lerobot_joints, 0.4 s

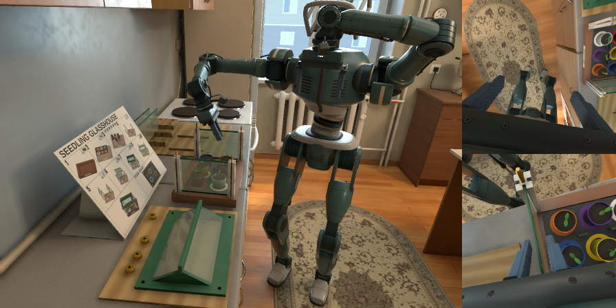R joints 93 78 -101 107 -67 80 -87, 371 -321 138, -16 39 -91, 93 37 0, 26. L joints 126 21 -96 90 -57 97 -111, 413 53 378, 0 0 -100, 0 -100 0, 110. Torso joints 442. Base. Camera 1346 277 596, -79 -44 -42, -50 87 2
{"right_j1.pos": 93.0, "right_j2.pos": 78.0, "right_j3.pos": -100.9, "right_j4.pos": 106.7, "right_j5.pos": -66.5, "right_j6.pos": 80.1, "right_j7.pos": -86.8, "right_grip.pos": 23, "left_j1.pos": 125.8, "left_j2.pos": 21.4, "left_j3.pos": -96.3, "left_j4.pos": 90.2, "left_j5.pos": -56.7, "left_j6.pos": 96.9, "left_j7.pos": -111.0, "left_grip.pos": 100, "t1.pos": 442.0, "forward.pos": 0.0, "left.pos": 0.0, "turn_left.pos": 0.0}

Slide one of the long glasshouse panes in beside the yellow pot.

{"right_j1.pos": 94.2, "right_j2.pos": 78.4, "right_j3.pos": -99.8, "right_j4.pos": 107.0, "right_j5.pos": -65.8, "right_j6.pos": 82.1, "right_j7.pos": -86.1, "right_grip.pos": 23, "left_j1.pos": 125.8, "left_j2.pos": 21.5, "left_j3.pos": -96.3, "left_j4.pos": 90.2, "left_j5.pos": -56.7, "left_j6.pos": 96.9, "left_j7.pos": -111.0, "left_grip.pos": 100, "t1.pos": 442.1, "forward.pos": 0.0, "left.pos": 0.0, "turn_left.pos": 0.0}
